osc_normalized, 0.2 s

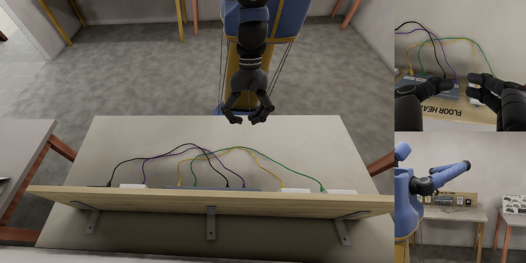R 747 -85 1082, 40 9 -91, -26 97 -2, 22, tips 0 -23 158, 15 21 160, -15 22 160. Camera 1126 -165 1570, -55 -13 -83, -14 99 -6

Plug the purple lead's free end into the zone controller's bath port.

done
